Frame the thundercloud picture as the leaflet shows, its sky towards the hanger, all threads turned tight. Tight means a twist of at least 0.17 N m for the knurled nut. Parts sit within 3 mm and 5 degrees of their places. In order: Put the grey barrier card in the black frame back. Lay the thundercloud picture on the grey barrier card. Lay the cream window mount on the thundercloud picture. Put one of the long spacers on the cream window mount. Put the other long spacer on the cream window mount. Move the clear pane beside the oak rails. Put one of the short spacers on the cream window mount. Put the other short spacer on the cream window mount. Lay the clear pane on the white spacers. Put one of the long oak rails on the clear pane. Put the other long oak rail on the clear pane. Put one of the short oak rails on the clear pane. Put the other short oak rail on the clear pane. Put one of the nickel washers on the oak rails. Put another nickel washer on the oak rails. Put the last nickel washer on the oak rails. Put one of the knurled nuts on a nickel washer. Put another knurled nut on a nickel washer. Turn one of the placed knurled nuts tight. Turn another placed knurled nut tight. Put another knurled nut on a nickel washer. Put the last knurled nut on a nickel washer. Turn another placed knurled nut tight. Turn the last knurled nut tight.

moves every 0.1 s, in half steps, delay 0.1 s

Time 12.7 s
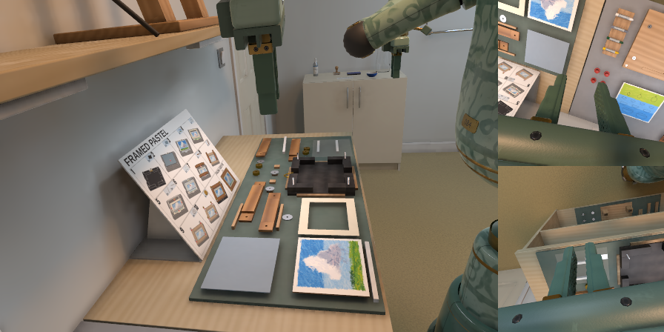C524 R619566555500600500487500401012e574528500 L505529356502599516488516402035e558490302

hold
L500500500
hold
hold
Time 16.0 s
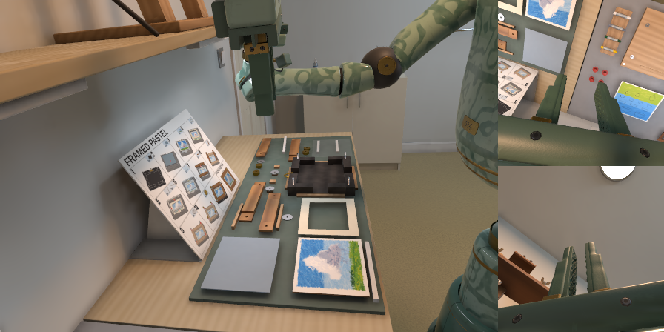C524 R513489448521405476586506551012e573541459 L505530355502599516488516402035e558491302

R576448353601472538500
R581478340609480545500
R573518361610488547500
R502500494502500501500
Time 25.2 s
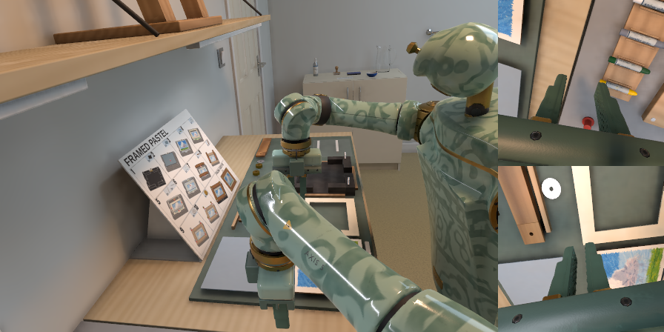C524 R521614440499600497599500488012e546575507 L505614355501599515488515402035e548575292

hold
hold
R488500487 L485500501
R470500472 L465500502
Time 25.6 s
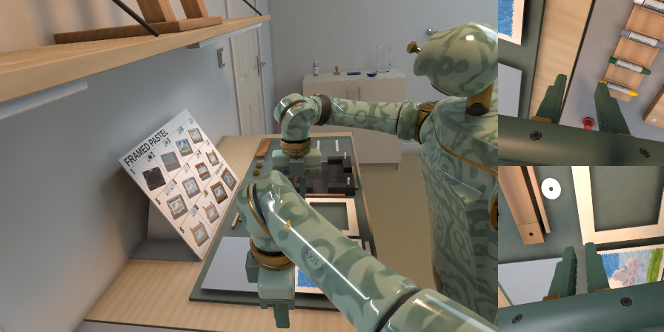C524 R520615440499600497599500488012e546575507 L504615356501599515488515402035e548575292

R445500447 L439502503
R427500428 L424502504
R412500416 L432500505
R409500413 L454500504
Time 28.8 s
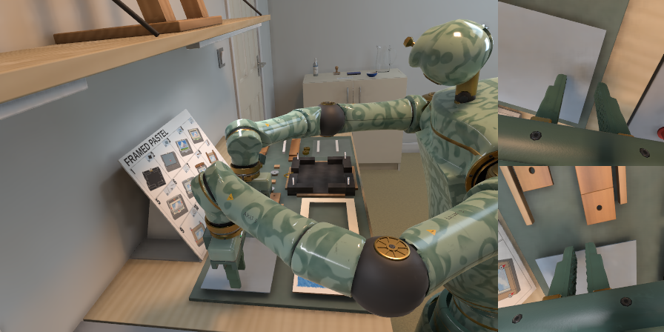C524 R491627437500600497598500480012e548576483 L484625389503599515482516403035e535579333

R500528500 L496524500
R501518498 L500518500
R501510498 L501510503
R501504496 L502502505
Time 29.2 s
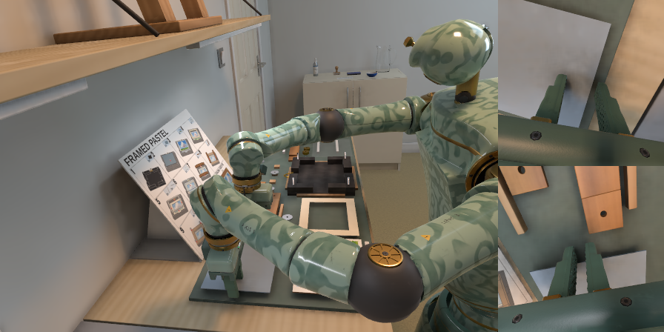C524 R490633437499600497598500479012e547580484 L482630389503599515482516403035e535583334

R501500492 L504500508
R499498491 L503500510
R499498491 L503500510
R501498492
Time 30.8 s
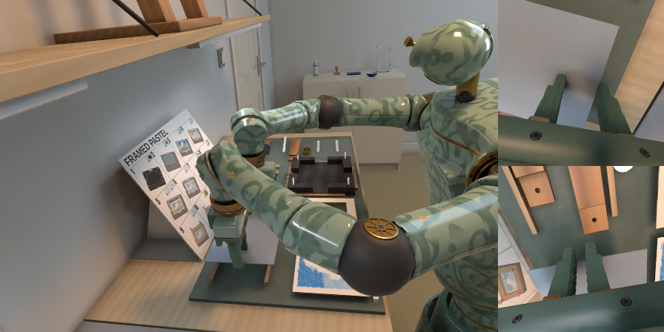C524 R495620443499600498598501479012e547573491 L487617399502599514483515403037e533576337

R551494570 L551496587
R552496573 L552496590
R554496573 L554496590
R554496573 L552498590
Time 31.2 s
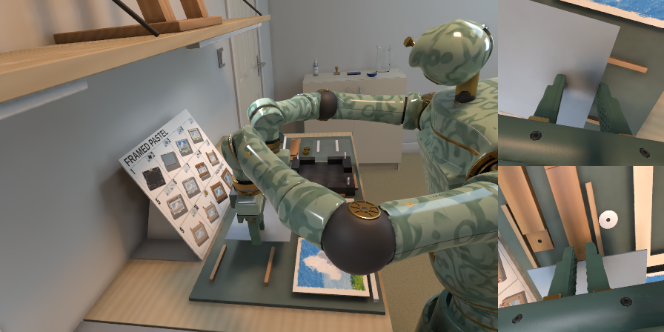C524 R505620460499600498598501479012e550573513 L497616415502599514483514403037e530573344

R553498571e534514581 L552498590
R553498571 L552498590
R552498573 L554498590503500499500
R550496572 L554496590
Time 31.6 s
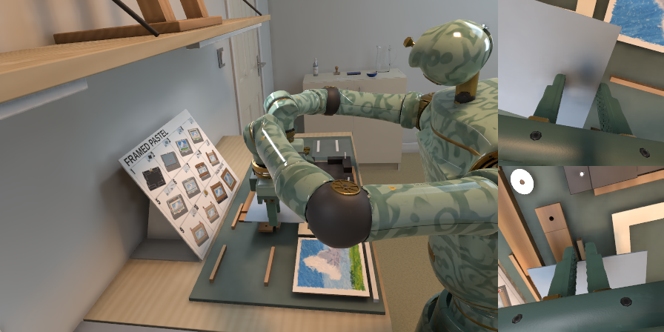C524 R516620477499600498598500478013e558575532 L507617433502599514483514403038e527571355

R551496570 L552498590
R551496568 L552498590
R553498571 L554498590
R551496570 L554498590504500500507e501500577
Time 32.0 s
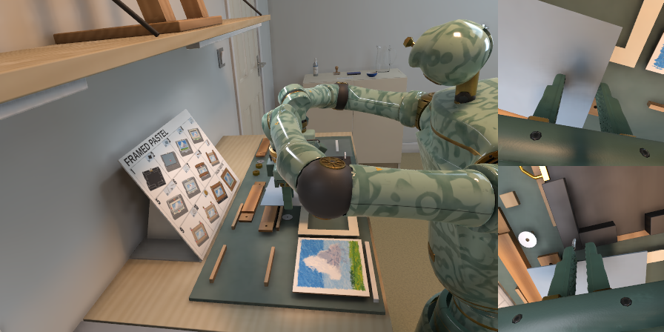C524 R527620493500600498598500478013e571576548 L517617450503599514482514403038e526568370

R551496570 L554498590e505502579
R551496568 L554498590
R553498571499496502500 L554496590
R551498568 L554496590
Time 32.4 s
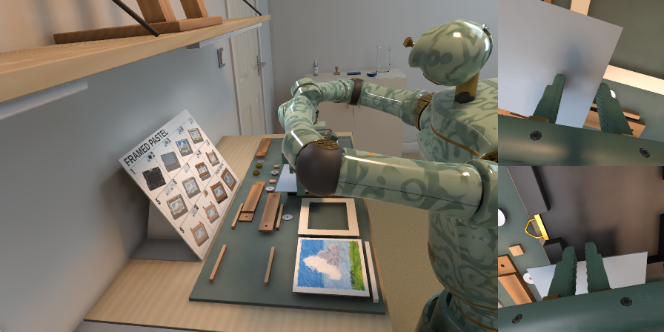C524 R538619510500600498598500478013e587577560 L527617467503599514482514403038e527567386

R550498568 L552498590
R550498568 L552500590
R547500562 L551502585
R539504549 L544504572
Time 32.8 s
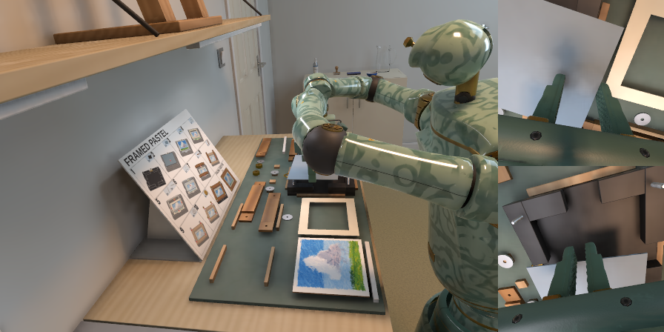C524 R549619527499600498598500478013e605577567 L537617484503599513482514403038e532566403

R531506533 L535506556
R518506515 L522506538
R510506502 L514506525504498500500
hold
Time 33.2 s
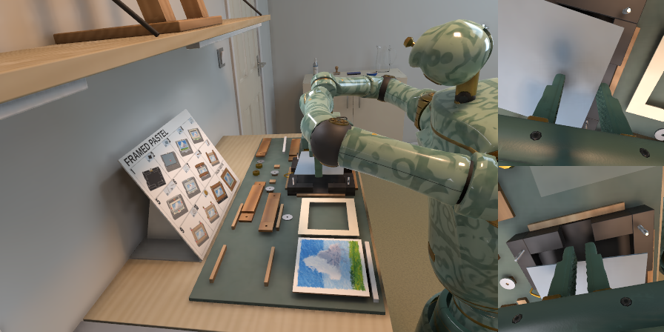C524 R554621535499600498598501478013e617579569 L542618493503599513482514403038e537566413

hold
hold
R497506490498490499500 L510508512504492500500
R493516495498484499500 L514518514507486498500
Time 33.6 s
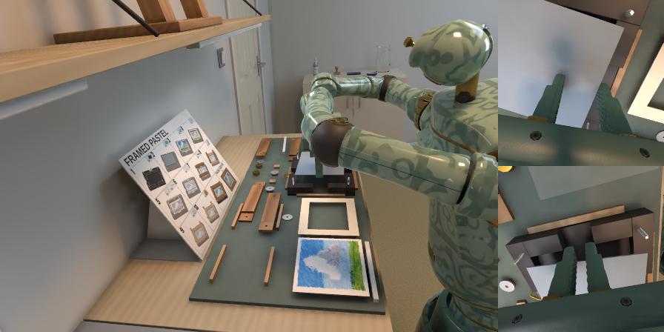C524 R554622536499600499598500479013e617579570 L543619493503599514483514402039e538567414

R496520494496488499500 L512524513
R500522489497494497500 L508522512506496496500
R502518488 L507518509
R500510487 L503510510
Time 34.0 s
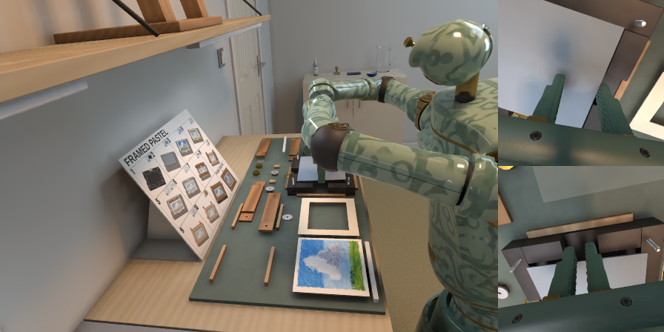C524 R553626537501600500599499484013e616580569 L544624494503599515488515402039e537569414

R499504485 L502504507
R497502484 L500500506504498501500
R497504484495498502500 L500500506503498503500
R499508485492498505500 L502502507500500504500
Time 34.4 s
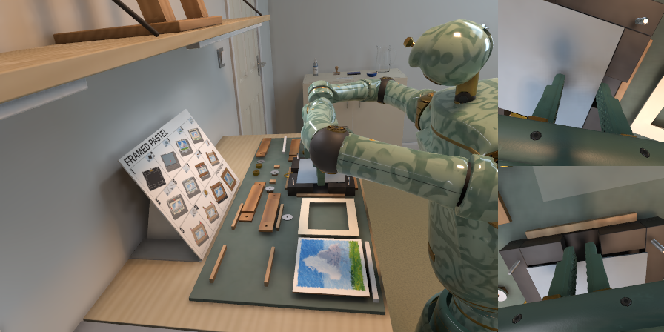C524 R553628537501600500599499484012e616580569 L543626493503599515488515402039e537570413

R503512486492496505500 L505506510
R502514488494496504500 L505510510503498503500
R502516488495496502500 L507512511503498503500
R503514486 L507512511
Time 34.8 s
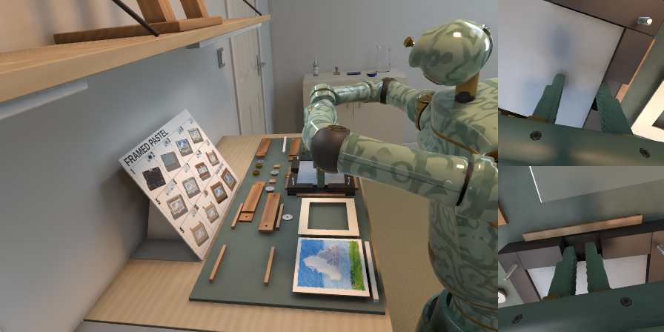C524 R553631537497600498599502484013e618581570 L543628493500599513488513402039e537570414

R503508486
L505502510
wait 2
R502498488 L505498508
R503498491 L504498506
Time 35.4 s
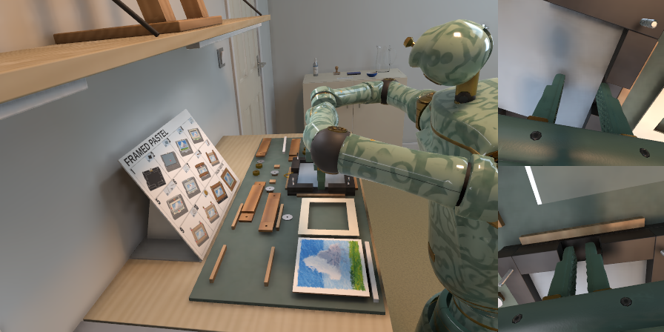C524 R553632537497600499599503484013e619581570 L544629493499599513488513402039e537571415

R502498494 L504498501
R503496499 L503496499
R504488501 L501486496
R503476503 L502470494
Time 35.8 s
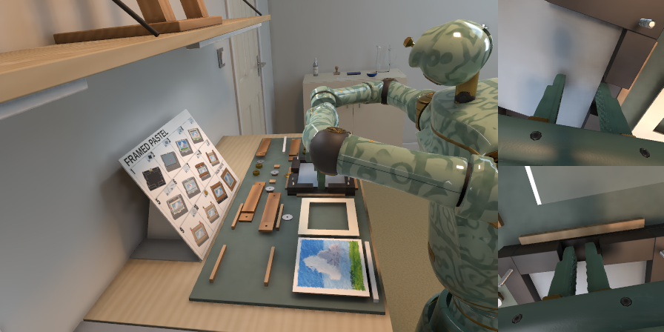C524 R553632537497600497599502485013e619581570 L544629493499599515488515402037e537571414

R503454503 L500450489500500500510
R503438497500496500500 L498438478
R497440473500488500500 L497446450501500498490
R490454447501480503529 L495464421501502498496e470480427
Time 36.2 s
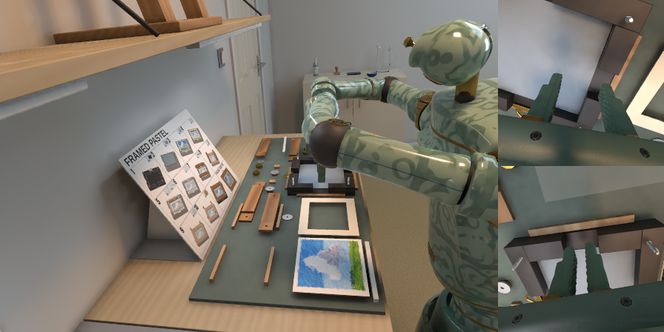C524 R553623537497600496599502487012e619580570 L544620491499599515488515402045e536565411

R480474416501468503500e438482490 L492482395
R478490394501460503500 L492492379499502497500
R477498383500456504500 L492498373
R476498376500454504500 L493500369498502499500
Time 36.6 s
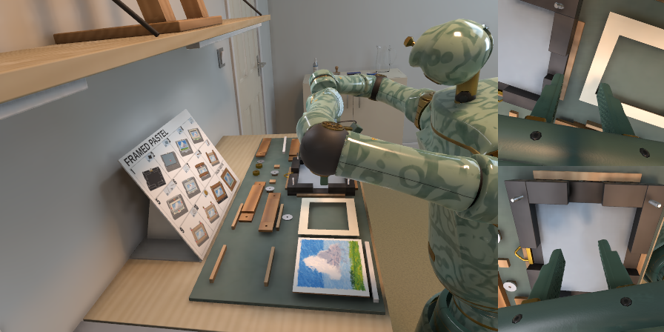C524 R549617521496600496600504509041e606576567 L542615470500599516487516402041e529561391

R475498378500454504500 L493500369499504497500e495504375
R475498378499454504500 L493500369e504514374
R475498378499454504500 L493500369497502497500e516516371
R475498378498454506500 L493498369e529516370
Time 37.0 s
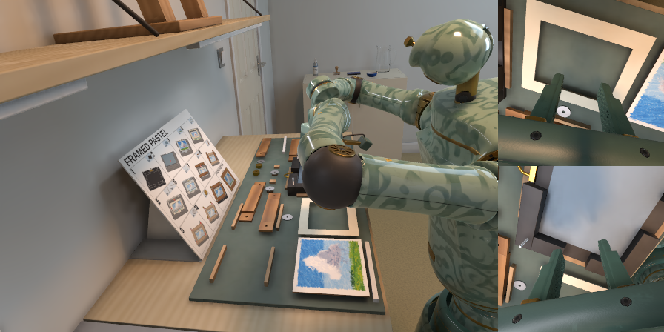C524 R543617495495600495591507542041e583575557 L540615442501599516485516402041e527562363

R476498380496454505500 L492498371498504499500
R476498380496454505500 L492500371499504497500
R474500380497456503500 L492500371
R475498378497456503500 L494500372499502497500
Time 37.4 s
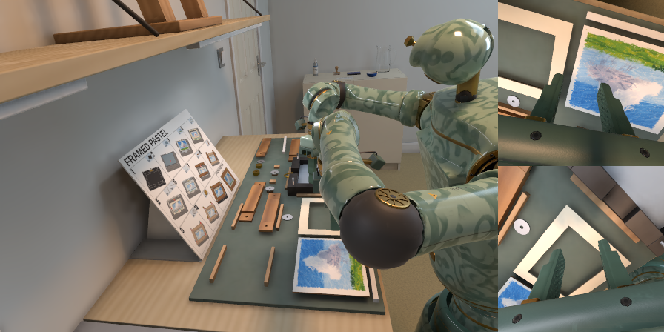C524 R538617468494599492570510570041e564573540 L538614414501599516483516403041e536566334

R475498378496454505500 L494500374
R476498380496454505500 L493500386498504499500
R477498385496456505500 L495500415
R478498394496460505500 L498500444
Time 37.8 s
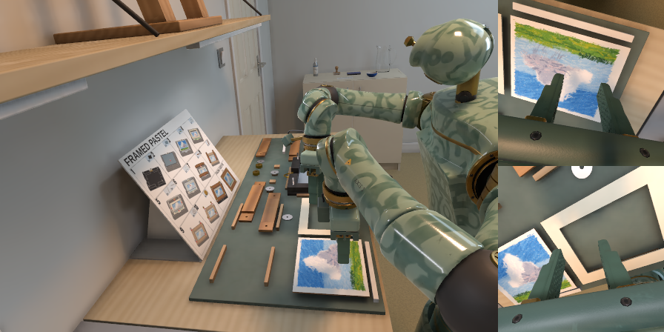C524 R532616442496599488542512590041e552571517 L536614388502599516482516403041e555572311

R481498418495470502500 L500500470
R487498448497480503500
R492500476497490503500
hold
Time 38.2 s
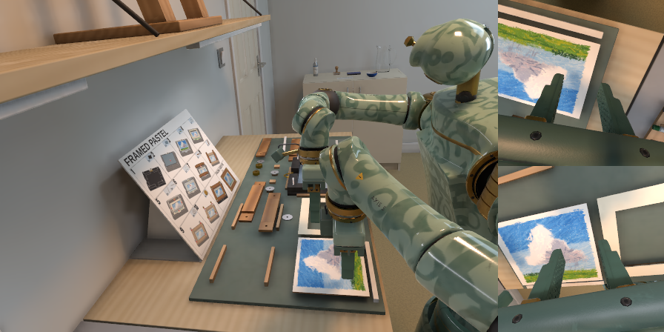C524 R528616424498599486520514597041e548570501 L536615380503599515481516403041e561574307

hold
hold
hold
hold
R499498502
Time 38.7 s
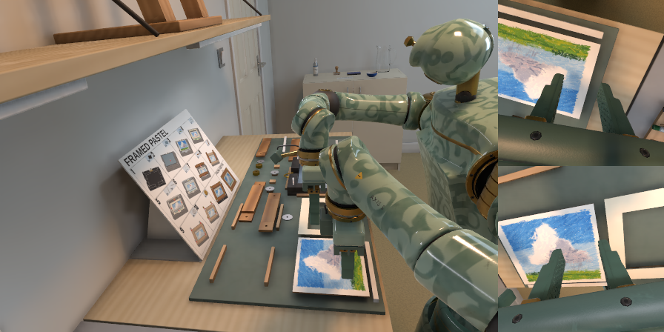C524 R527616423497599485519516597041e548570500 L536615380503599515481515403041e561574307

hold
hold
R500498500
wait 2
R510512497 L492512504
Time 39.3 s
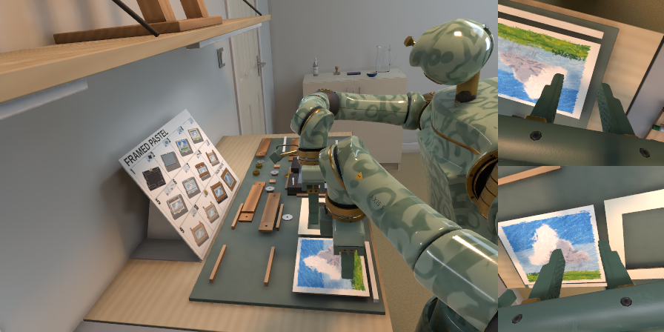C524 R527616423497599485519516597041e548570500 L536615380503599515481515403041e561574307

R519526494 L483528506
R528544493500502500500 L476544508500498500500
R535552492 L471552510
R528546493500502500500 L478548509
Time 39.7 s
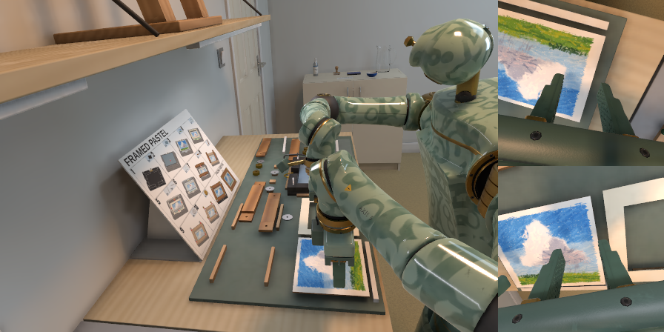C524 R531623422497599485519515597041e548574500 L532622382503599515482515403041e559576308

R518536496 L487538506502500501500
R510526497 L495524502
R505518498 L497518501
R501510498 L501510503
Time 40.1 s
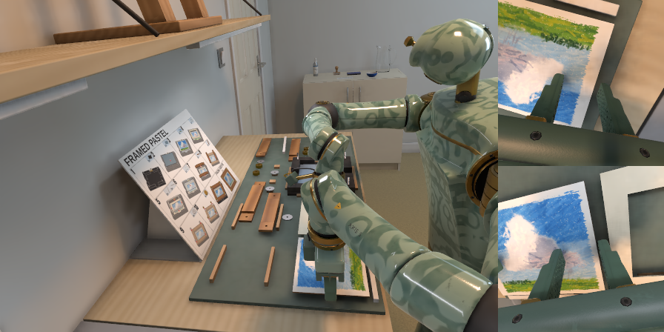C524 R535631421497599485520515597041e548579500 L529629383503599516482516403041e557579309

R499504497 L502504505
R500502496 L504502508
R498500493 L503502510
R499498491 L503502510
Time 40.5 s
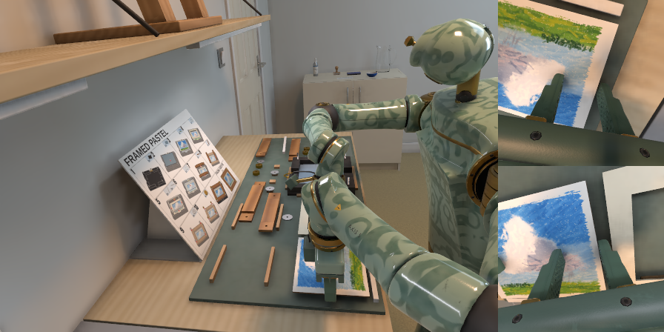C524 R535632420497599485520515597042e547580500 L529630384503599516482516403041e557579310

L504502508
R500498494
hold
hold
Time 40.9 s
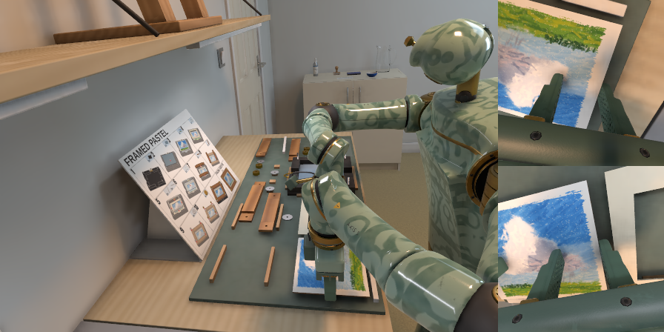C524 R534632420497599486520514597043e547580499 L529630385502599515482515403043e556579310

R500490494 L502492505
R500478494 L502482507
R500462496 L504464508
R501452498 L505452510
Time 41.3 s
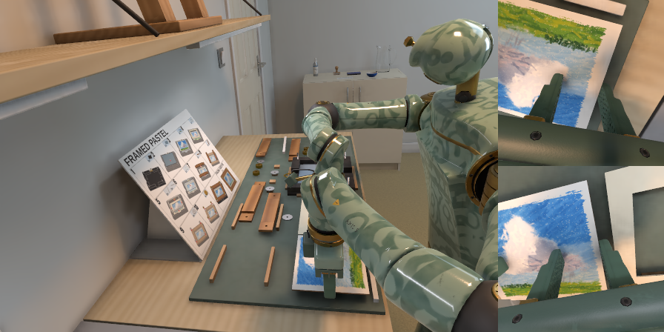C524 R534630420497599486520514597043e547579498 L529628385503599515482515403043e556579310

R504448512 L506450524
R506452530 L508454541
R509466550 L510468564
R511480568 L511482579
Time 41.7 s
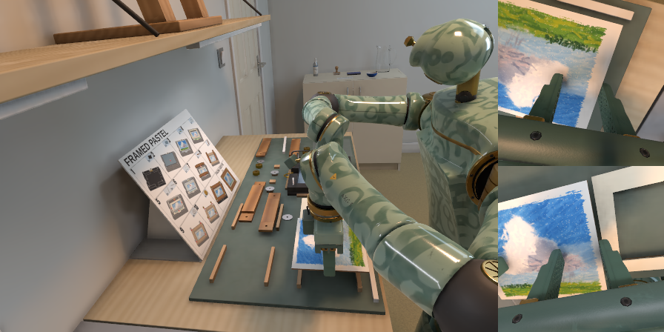C524 R535620425497599486521514597043e548573502 L530618390502599515482515403043e552574313

R511490579 L513490592501500498500
R513494586 L515496597
R514496588 L516498600
R515496587 L516498600
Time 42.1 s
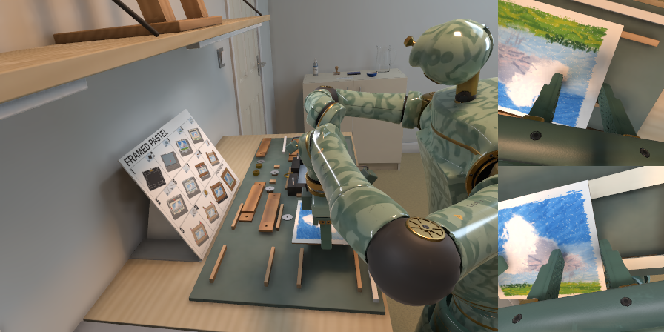C524 R538619444497599486521515597044e553572519 L532617408503599515482515403043e540570327

R515496587 L516498600
R514496588 L514498601502500501500
R514496588499500502500 L514498601
R514496588 L514498599
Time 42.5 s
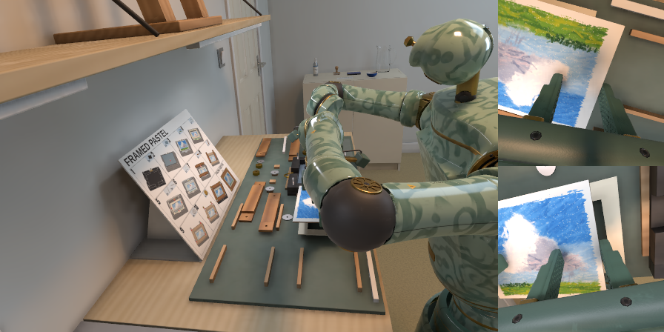C524 R541618464498599485521515597044e562573537 L534617429503599514482515403044e531566347

R516496589499498502500 L516500600
R516496589 L516500600
R514496588 L514498599
R515496587 L514498599502498501500e499502600
